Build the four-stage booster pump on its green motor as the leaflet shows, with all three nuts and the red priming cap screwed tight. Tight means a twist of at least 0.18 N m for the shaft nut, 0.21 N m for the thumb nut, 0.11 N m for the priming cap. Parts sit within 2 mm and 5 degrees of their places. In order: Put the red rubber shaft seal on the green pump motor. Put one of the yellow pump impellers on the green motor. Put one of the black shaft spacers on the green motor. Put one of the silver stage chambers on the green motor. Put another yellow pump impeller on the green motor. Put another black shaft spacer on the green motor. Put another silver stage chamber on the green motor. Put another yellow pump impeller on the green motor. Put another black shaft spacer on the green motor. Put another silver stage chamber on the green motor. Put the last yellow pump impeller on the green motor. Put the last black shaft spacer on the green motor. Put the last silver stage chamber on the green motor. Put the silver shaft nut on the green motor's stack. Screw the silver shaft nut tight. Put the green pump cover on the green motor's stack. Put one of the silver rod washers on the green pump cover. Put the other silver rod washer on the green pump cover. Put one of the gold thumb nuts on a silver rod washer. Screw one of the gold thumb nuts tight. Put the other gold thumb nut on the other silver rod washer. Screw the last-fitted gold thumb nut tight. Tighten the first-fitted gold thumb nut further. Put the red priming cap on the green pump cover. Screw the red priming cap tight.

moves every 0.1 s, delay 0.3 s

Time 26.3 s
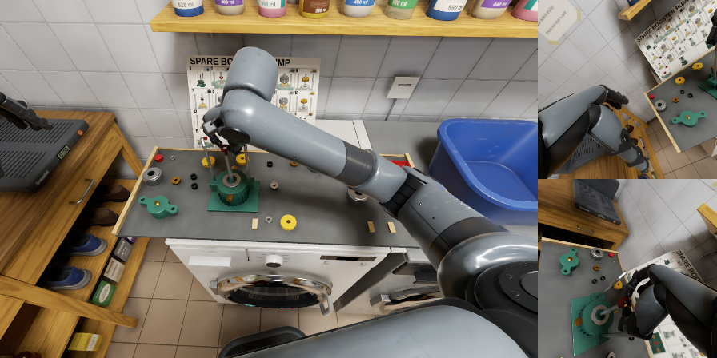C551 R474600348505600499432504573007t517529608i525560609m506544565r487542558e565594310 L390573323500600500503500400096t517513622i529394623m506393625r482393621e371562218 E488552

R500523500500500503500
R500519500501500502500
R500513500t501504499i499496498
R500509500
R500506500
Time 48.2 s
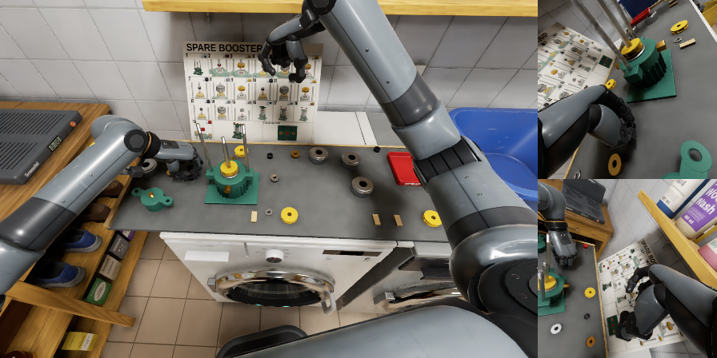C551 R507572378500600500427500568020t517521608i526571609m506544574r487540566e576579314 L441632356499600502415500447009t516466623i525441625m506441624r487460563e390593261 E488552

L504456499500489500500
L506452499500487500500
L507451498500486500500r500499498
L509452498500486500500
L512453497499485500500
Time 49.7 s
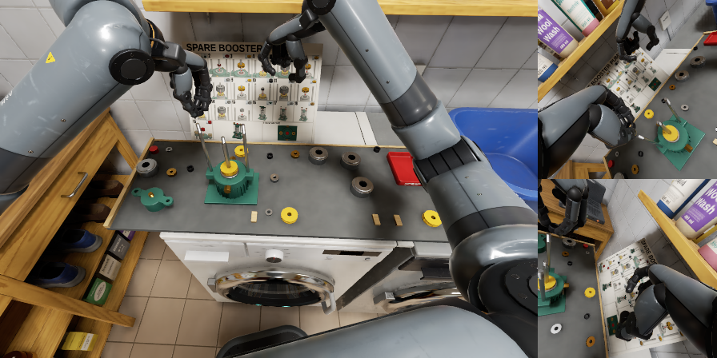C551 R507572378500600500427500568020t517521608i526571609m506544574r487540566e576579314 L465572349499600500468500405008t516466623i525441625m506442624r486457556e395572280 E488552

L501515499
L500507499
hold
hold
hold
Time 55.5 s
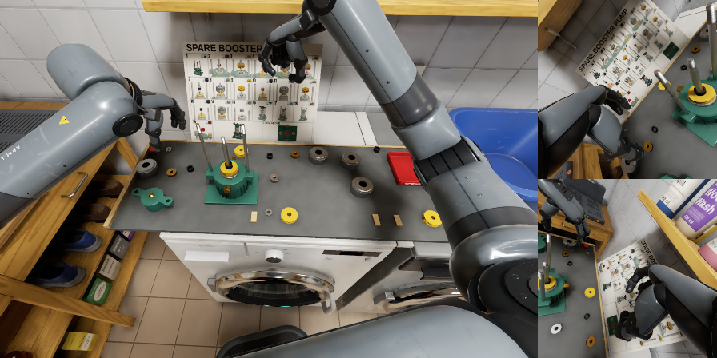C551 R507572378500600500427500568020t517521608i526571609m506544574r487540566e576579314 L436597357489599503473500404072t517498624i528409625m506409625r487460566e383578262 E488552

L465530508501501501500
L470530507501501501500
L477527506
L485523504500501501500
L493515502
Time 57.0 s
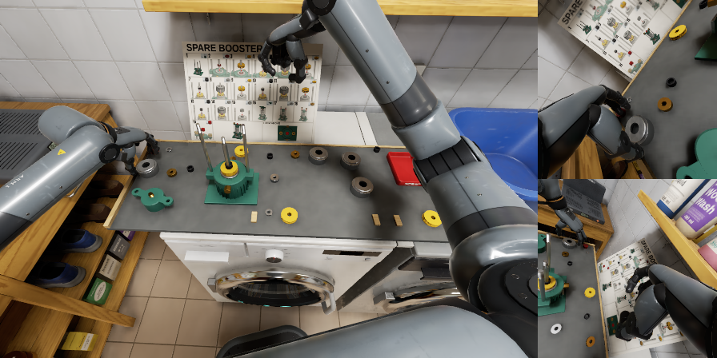C551 R507572378500600500427500568020t517521608i526571609m506544574r487540566e576579314 L408626364487599505469500405072t517498624i528409625m506409625r487460566e381584252 E488552

L500504500
L500501500
hold
hold
Lt500495500i500503500m500505500
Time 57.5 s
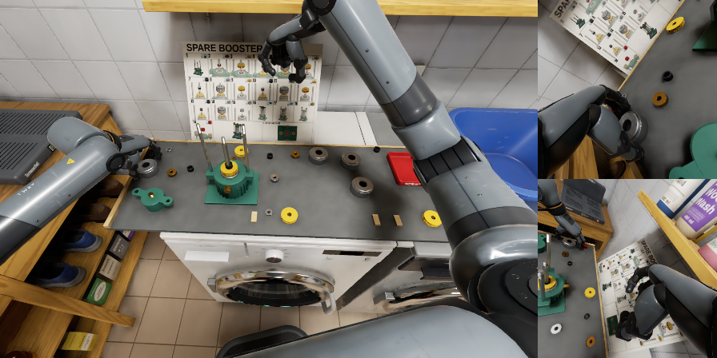C551 R507572378500600500427500568020t517521608i526571609m506544574r487540566e576579314 L408631364487599505469500405072t517498624i528409625m506409625r487460566e382587252 E488552

hold
Lt500495500m500505500
Lt500496500i500503500m500505500
Lt500496500m500505500
Lt500496500i500503500m500505500
Lt500496500i500503500m500505500
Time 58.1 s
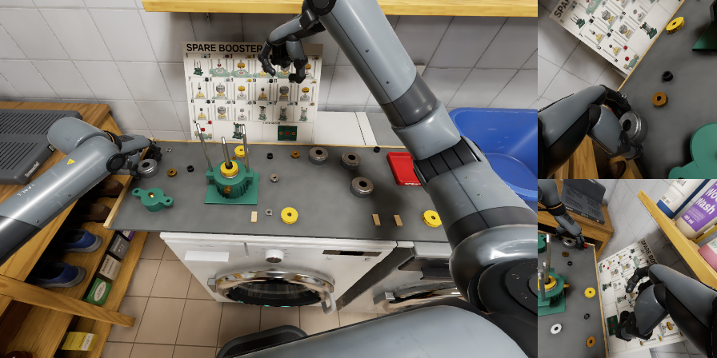C551 R507572378500600500427500568020t517521608i526571609m506544574r487540566e576579314 L408631364487599505469500405063t517493624i527412625m506414625r487460566e382587252 E488552

Lt500496500i500503500m500505500
Lt500501500i500504500m500500499
Li500504500
Li500504500
Li500505500
Li500505500m500500501
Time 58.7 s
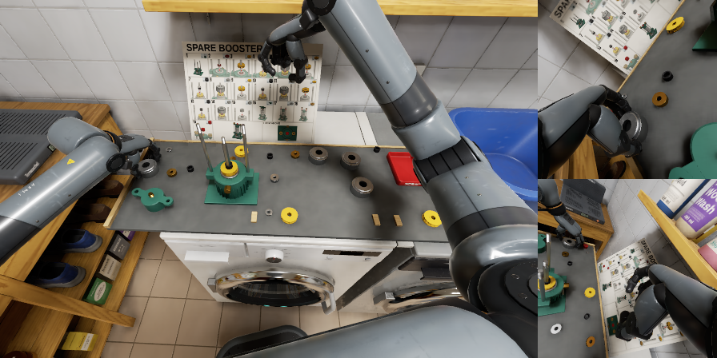C551 R507572378500600500427500568020t517521608i526571609m506544574r487540566e576579314 L408631364487599505469500405054t517489624i527418625m506419625r487460566e382587252 E488552

Lt500496500i500501500m500501501
L500499500t500491500i500502499m500503500r500500498
Lt501487499i500503499m500505499r500500497
L500493500t501489499i500505499
L501483500t501489499i499507499m500506499r500500497e496491502
L503471499r500500497e494486503
L505463498499501499500
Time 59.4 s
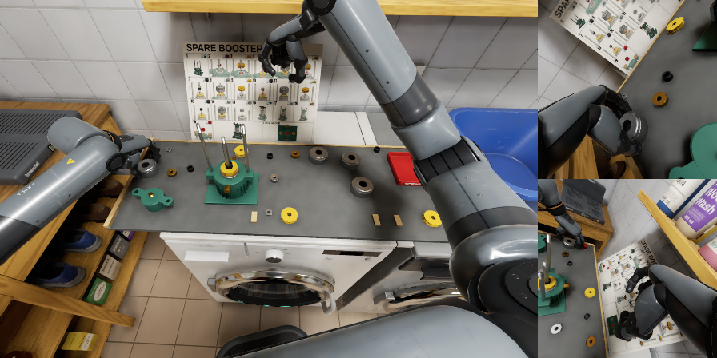C551 R507572378500600500427500568020t517521608i526571609m506544574r487540566e577579314 L408631364487599505469500405051t517488624i527421625m506420625r487460565e382587252 E488552

L509456498r500500497
L515453496500501500500
L521452495500501500500
L526453493r500499498
L530456492500502500500
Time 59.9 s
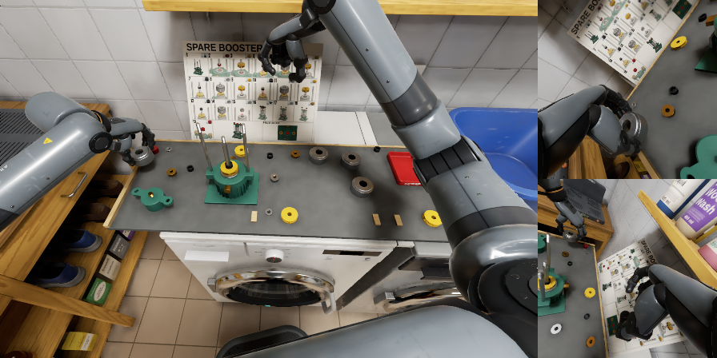C551 R507572378500600500427500568020t517521608i526571609m506544574r487540566e576579314 L410615363488599504468500405050t517488624i526421624m506421625r487460561e380580254 E488552

L534459492
L537462491499501500500r500499499
L540464490499501500500
L542468490500502500500
L544471489
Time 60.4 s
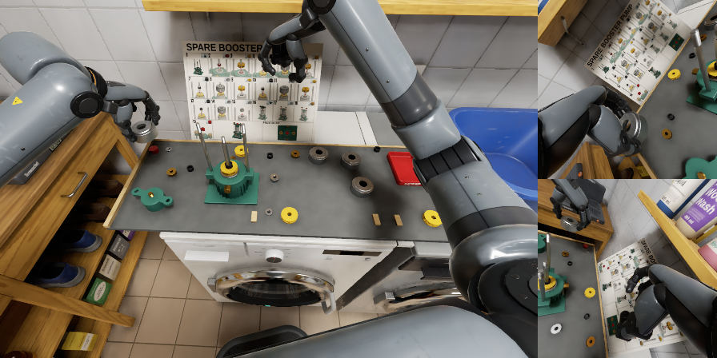C551 R507572378500600500427500568020t517521608i526571609m506544574r487540566e576579314 L425591359488599505466501406050t517488624i526421624m506421625r487459558e380572260 E488552

L546475488500501500500
L547478488500501500500
L549485488500501500500
L551492487500502500500e521491524
L544504488
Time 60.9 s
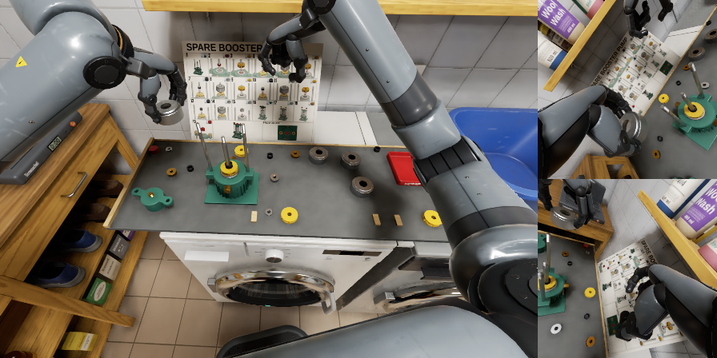C551 R507572378500600500427500568020t517521608i526571609m506544574r487540566e576579314 L448574353488599505464500407050t517488624i526421624m506421625r487458557e387567272 E488552

L532518492
L518526495
L507524498
L501517499
hold
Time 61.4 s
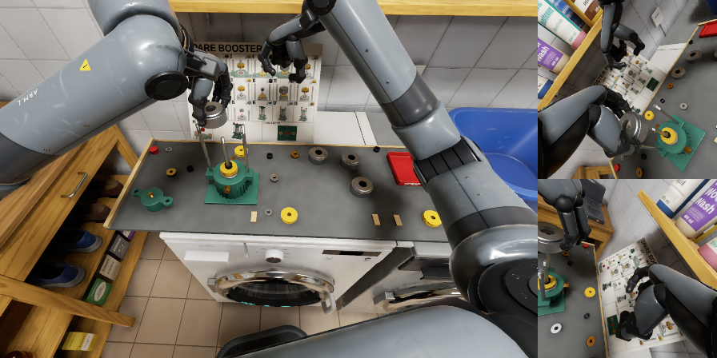C551 R507572378500600500427500568020t517521608i526571609m506544574r487540566e576579314 L471573348487599506462500407050t517488624i526421624m506421625r487458557e396566283 E488552

hold
hold
L500500500
L499502500
L500504500500500501500
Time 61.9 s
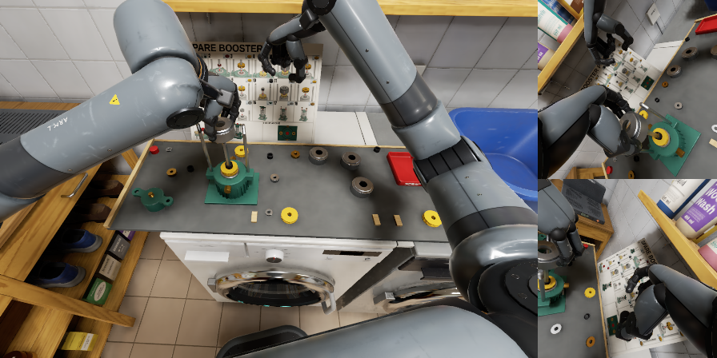C551 R507572378500600500427500568020t517521608i526571609m506544574r487540566e576579314 L474581347487599506462500408050t517488624i526421624m506421625r487458557e396569282 E488552

L500506500
L501507500
L500510500
L500514500
L499522500
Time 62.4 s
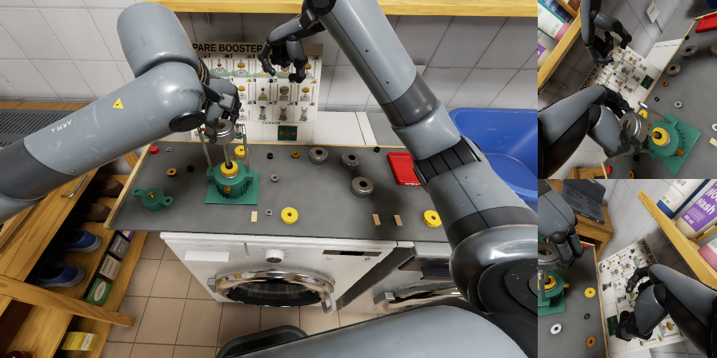C551 R507572378500600500427500568020t517521608i526571609m506544574r487540566e576579314 L473583347487599506462500408050t517488624i526421624m506421625r487458557e396570282 E488552

L500531500
L500536500
L500537499500500499500
L500531499
L500522499
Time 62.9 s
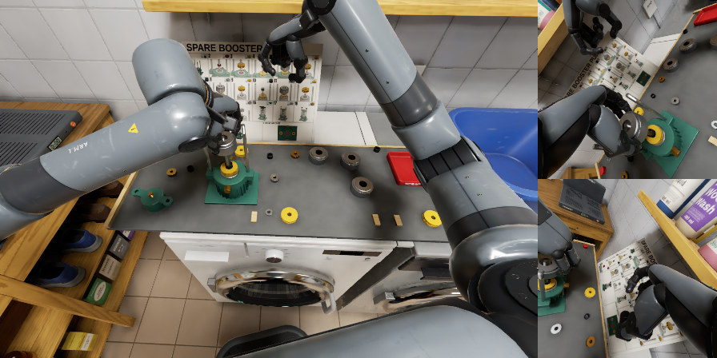C551 R507572378500600500427500568020t517521608i526571609m506544574r487540566e576579314 L473593348486599505462500407050t517488624i526421624m506421625r487458557e396575279 E488552

L500513500
L500508500
L500505500
L500504500
hold
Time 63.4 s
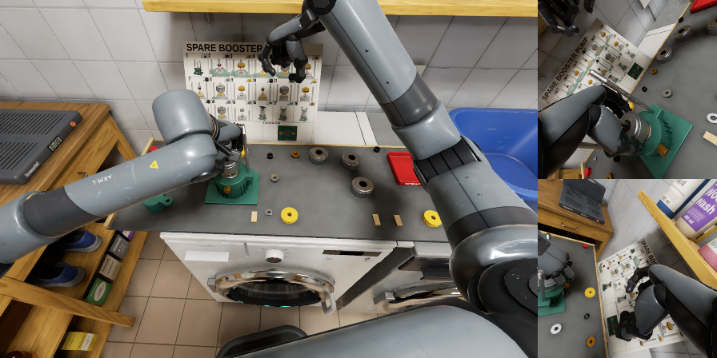C551 R507572378500600500427500568020t517521608i526571609m506544574r487540566e577579314 L473608347487599505462500407050t517488624i526421624m506421625r487458557e395582275 E488552

hold
hold
Lt501495500i500503500m500503500
Lt499500500i500501500m500501500
Lt500501500i500499500m500499500
Lt500501500i500498500m500498500
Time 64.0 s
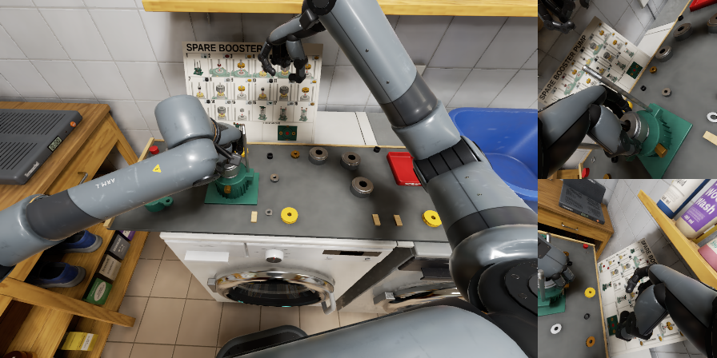C551 R507572378500600500427500568020t517521608i526571609m506544574r487540566e576579314 L473610348487599505462500407050t517488624i526421624m506421625r487458557e395582275 E488552

Lt500502500i500497500m500497500
Lt500502500i500497500m500497500
Lt500506500i501493500m500493500r500501504
Lt500504500r500501505
Lr500501505
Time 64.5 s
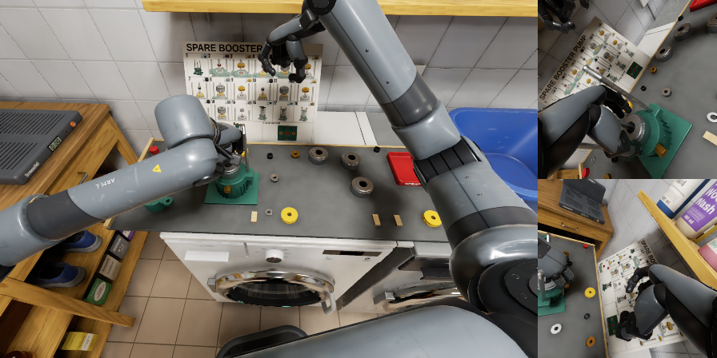C551 R507572378500600500427500568020t517521608i526571609m506544574r487540566e576579314 L473609348487599505462500407055t517490624i527419625m506418625r487458557e395582275 E488552

Li500498500r500501505
L500494500r500501504
L500482500r500500503
L500468500r500500502e499484508
L500458500e500479511
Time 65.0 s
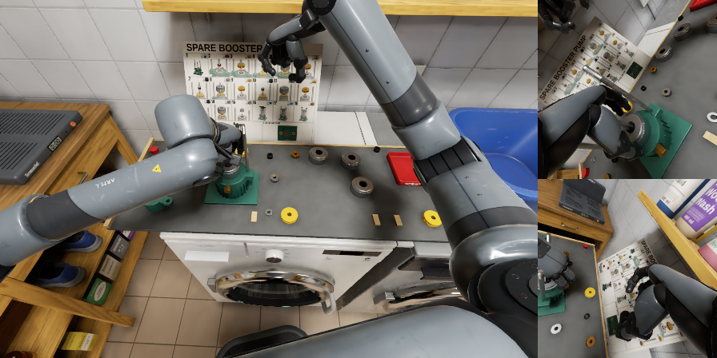C551 R507572378500600500427500568020t517521608i526571609m506544574r487540566e576579314 L473609348487599505462500407066t516495624i527412625m506412625r487460564e395582275 E488552

L500453501499502499500e501478511
L501451504499505499500
L501455514499509499500
L502464528499513499500
L504479539499516499500
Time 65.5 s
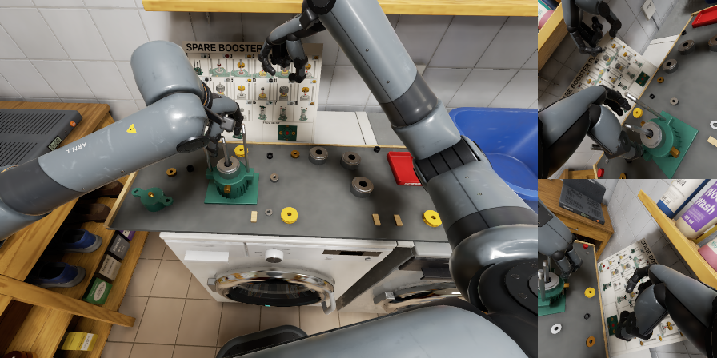C551 R507572378500600500427500568020t517521608i526571609m506544574r487540566e576579314 L473589348488599505460500408066t516495624i527412625m506412625r487460567e395574279 E488552

L504497543499517499500
L503513541500517499500
L502524535500517499500
L501531529500517499500
L501535524500517499500
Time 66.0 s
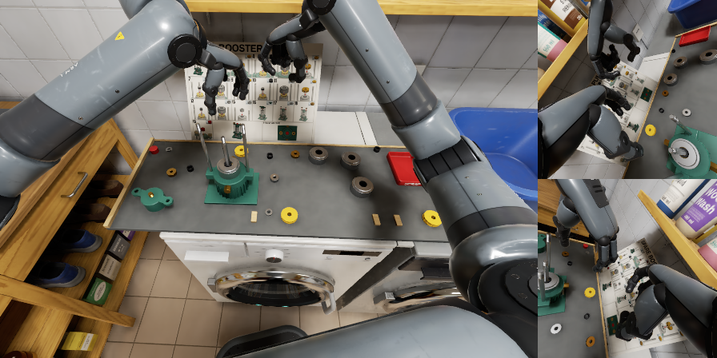C551 R507572378500600500427500568020t517521608i526571609m506544574r487540566e576579314 L475577365491599505437499423066t516495624i527412625m506412625r487460567e402565287 E488552

L501539520500517499500
L501543516500517499500
L501546512499517499500
L500548508499517499500
L500548506500515499500
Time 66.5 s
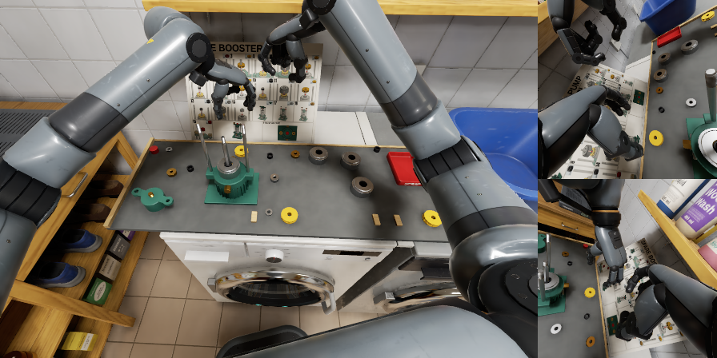C551 R507572378500600500427500568020t517521608i526571609m506544574r487540566e576579314 L476595379495600506415499447066t516495624i527412625m506412625r487460567e411569292 E488552

L500545503500511499500
L500538501500506500500
L499530500
L499519499
L500508499
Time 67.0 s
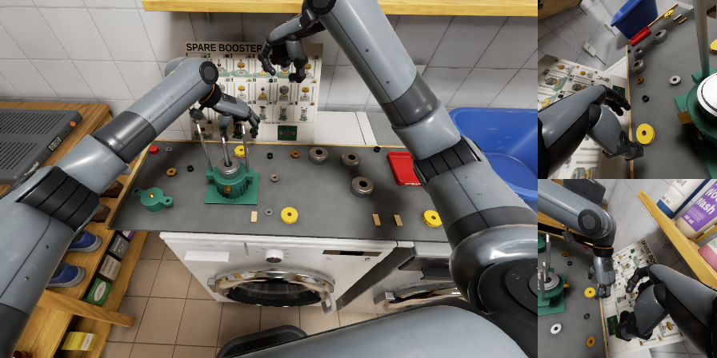C551 R507572378500600500427500568020t517521608i526571609m506544574r487540566e576579314 L477621383499600505404500471066t516495624i527412625m506412625r487460567e420576294 E488552

hold
hold
hold
hold
Le497496501
Le494489502
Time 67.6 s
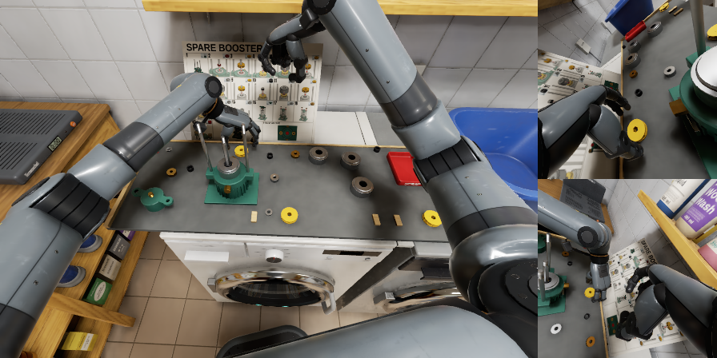C551 R507572378500600500427500568020t517521608i526571609m506544574r487540566e576579314 L477628383498600505404500472066t516495624i527412625m506412625r487460567e422579293 E488552

Le492484502
L500500500e493481504
Le494479504
L499500499e495480504
Le497484503
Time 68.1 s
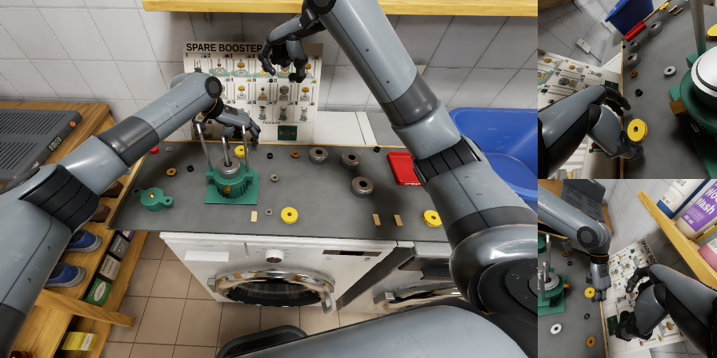C551 R507572378500600500427500568020t517521608i526571609m506544574r487540566e576579314 L477628383498600506404500471066t516495624i527412625m506412625r487460567e420575294 E488552

hold
hold
L500501500
L501506501
L501511501500499499500
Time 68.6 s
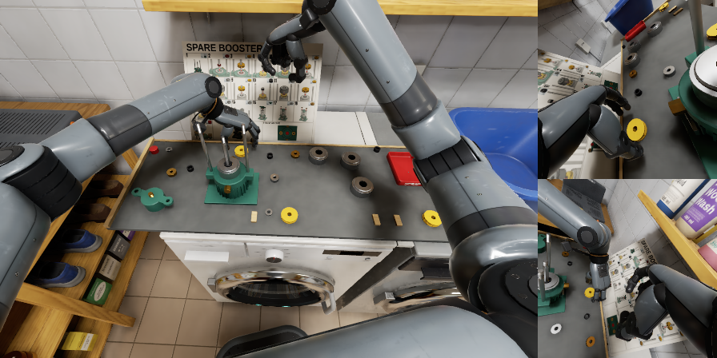C551 R507572378500600500427500568020t517521608i526571609m506544574r487540566e576579314 L476628383498600506404500472066t516495624i527412625m506412625r487460567e418567296 E488552

L500512501
L500511500
L500509500
L500507500
hold
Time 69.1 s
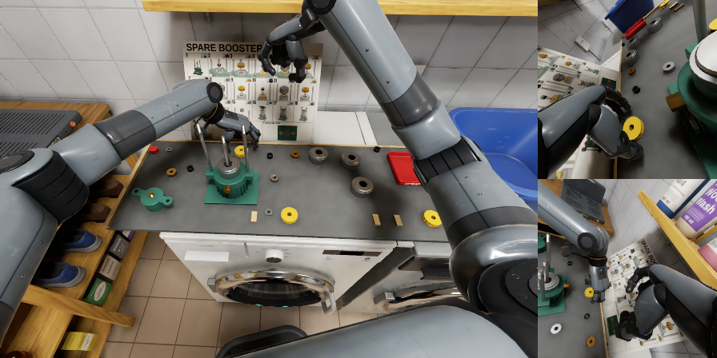C551 R507572378500600500427500568020t517521608i526571609m506544574r487540566e576579314 L477632383499600506404501471066t516495624i527412625m506412625r487460567e419569296 E488552

L500502499500500501500
Lt501500500
hold
Lt500498500i500503500m500503500
L500501500t500496500i499506500m500505500
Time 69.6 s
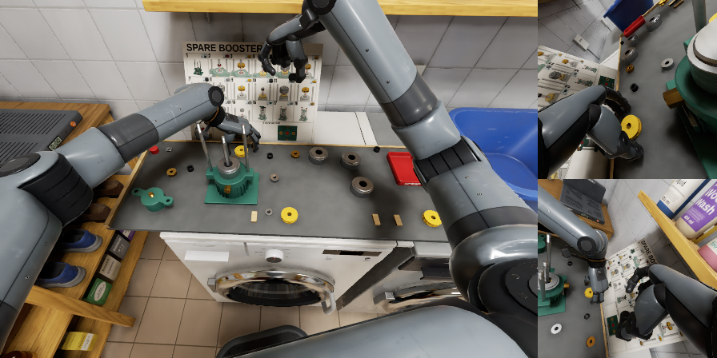C551 R507572378500600500427500568020t517521608i526571609m506544574r487540566e576579314 L477634383499600506404500471067t516495624i527412625m506412625r487460567e420570296 E488552

L500500500t500495500m500505500
Lm500505500
Lt500496500i499505500m500505500
Lt500496500i499505500m500505500
Lt500496500i499505500m500505500
L500500500t500496500i500505500m500505500
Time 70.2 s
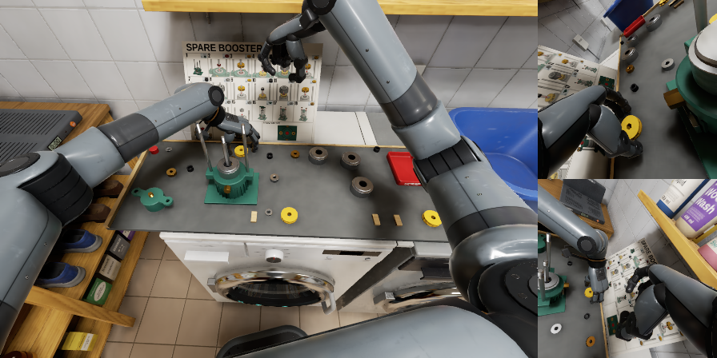C551 R507572378500600500427500568020t517521608i526571609m506544574r487540566e576579314 L477634383498600506404500471057t517490624i527416625m506418625r487460567e420570296 E488552

Lt500496500i500505500m500505500
Lt500496500i500505500m500505500
Lt500496500i500505500m500506500
Lt500496500i500505500m500506500
L500498499t500501500i500505500m500501500
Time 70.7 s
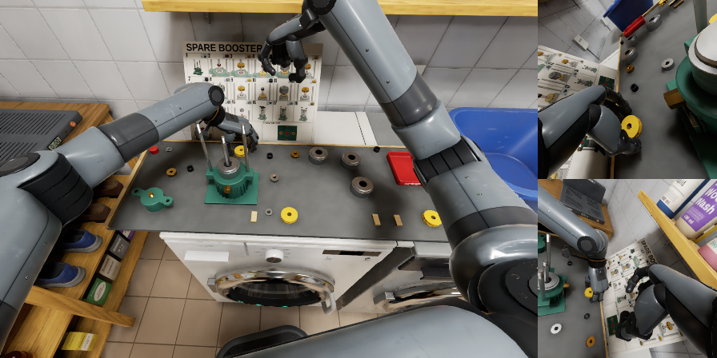C551 R507572378500600500427500568020t517521608i526571609m506544574r487540566e576579314 L477634383498600506404500471045t517485624i526421625m506426625r487460567e420570296 E488552

L500489499i500505500
L500478500i500505500
L499467500i500505500e492481501
L500459498t500498500i500501500m500502500
L500453495499500500500t500491499i500502499m500504499r500500499
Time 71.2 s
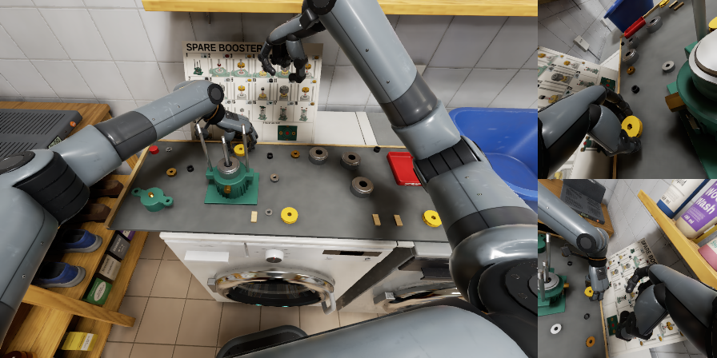C551 R507572378500600500427500568020t517521608i526571609m506544574r487540566e576579314 L477630383498600506404500471040t517485624i526428625m506428625r487460567e420569295 E488552

L499450491t501487498i500503499m500506498r500500497
L499451487499497500500t501486498i500505499m500506498
L499454484500494500500t501486498i499507499m500507498r500500497e478475491
L498461483500489500500t501485497m500507497r500500497
L498469484499484500500i499508498m500508497r500500497
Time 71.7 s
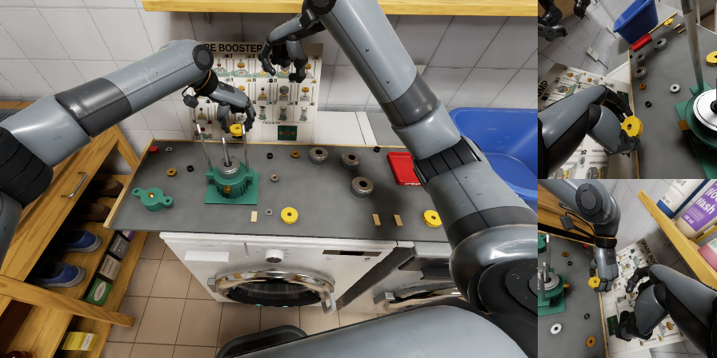C551 R507572378500600500427500568020t517521608i526571609m506544574r487540566e576579314 L476607380498600505405500470036t517483623i526429625m506430625r487460565e414558295 E488552

L499475485499482500500r500500497
L499477485500482500500r500500497
L499479484500482499500
L499481483500482499500t501484498m500507498r500499498
L499483483500482500500
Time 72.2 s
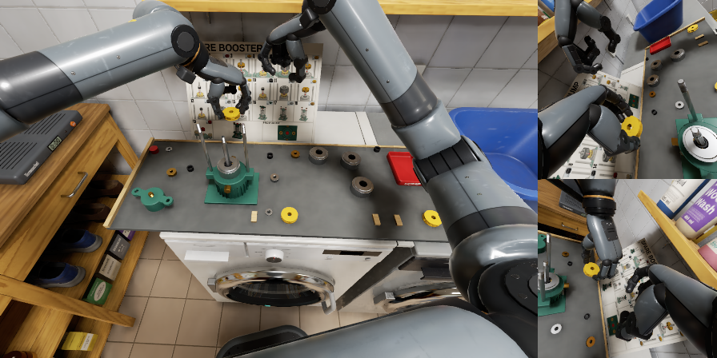C551 R507572378500600500427500568020t517521608i526571609m506544574r487540566e576579314 L476588372497600505416499446036t517482623i526430624m506430624r487460560e402547289 E488552

L499484482499482500500e492482489
L499485481499482500500t502484497r500499499e492485489
L498487480500482501500e493488490
L498490477500482500500e493488489
L498494475500483500500e494490490
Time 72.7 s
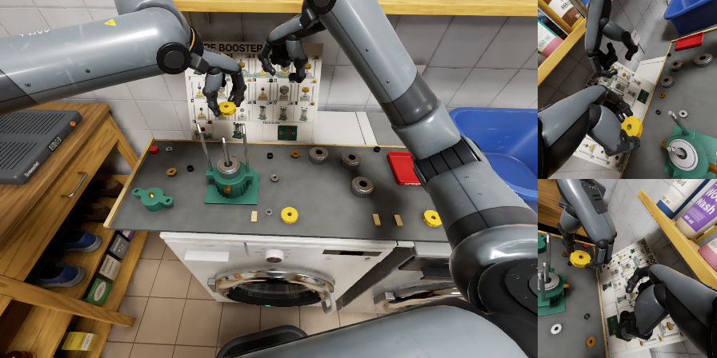C551 R507572378500600500427500568020t517521608i526571609m506544574r487540566e576579314 L475578362496600503439500421036t516482624i526430624m506430624r487459558e395538282 E488552

L498505476499483500500
L498514479499483500500
L499519487500487500500
L500518494500492501500
L500512498
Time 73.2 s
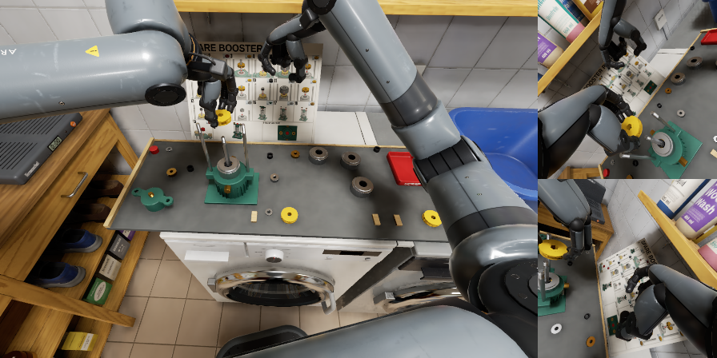C551 R507572378500600500427500568020t517521608i526571609m506544574r487540566e576579314 L474577350495600502468500405036t517482623i526429624m506430624r487458557e391533276 E488552

L501504500t501490499i500505499m500505499r500499499
L500500500500500500500
hold
L500500500
L500502500501500500500
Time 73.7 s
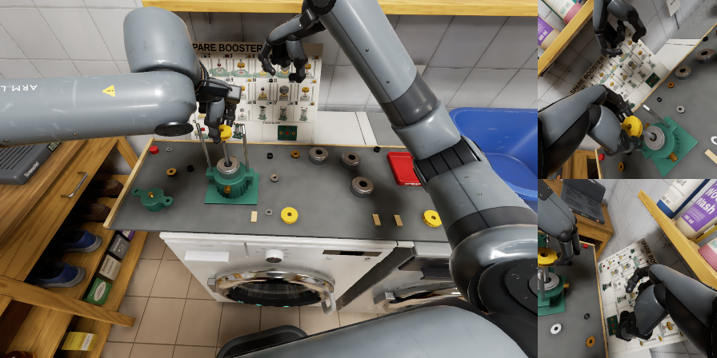C551 R507572378500600500427500568020t517521608i526571609m506544574r487540566e576579314 L474583347494600501478500402036t517482624i526429624m506430625r486457557e391535277 E488552

L500505501
L500507501501499500500
L500508500
L500510499
L500512500
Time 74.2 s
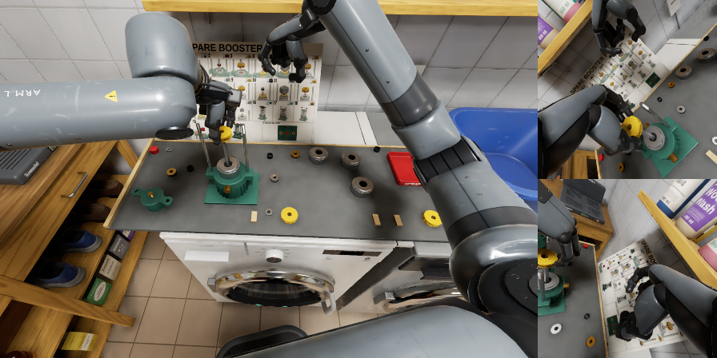C551 R507572378500600500427500568020t517521608i526571609m506544574r487540566e576579314 L473584348494600502478501402036t517483624i526429624m506430625r486457556e391536277 E488552

L501513500500501501500
L501516500500501502500
L500525500500500503500e503508505
L500532500500500503500e504510506
L500529500
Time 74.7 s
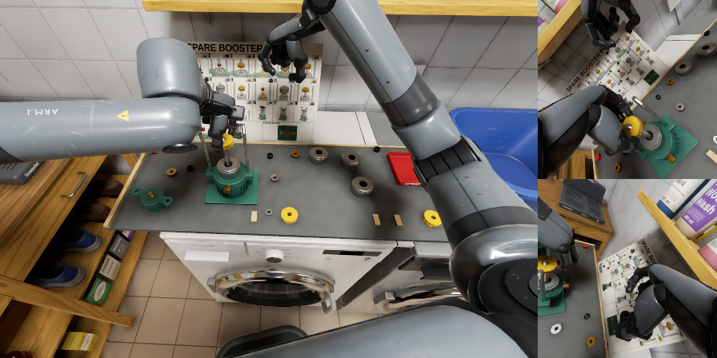C551 R507572378500600500427500568020t517521608i526571609m506544574r487540566e576579314 L474591348493600503478501402036t517483624i526429624m506430625r486457556e391539278 E488552

L501521500
L500513499
L500508499
L500506500
L500504500
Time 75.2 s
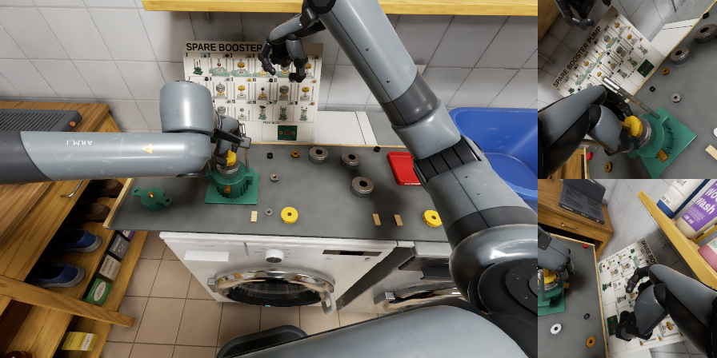C551 R507572378500600500427500568020t517521608i526571609m506544574r487540566e576579314 L474604348490599503478500402036t517483624i526429624m506430625r486457556e392544280 E488552

hold
hold
Lt502489498
L500500500
Lt501492499i500504500m500504499
Lt500497500i500501500m500501500
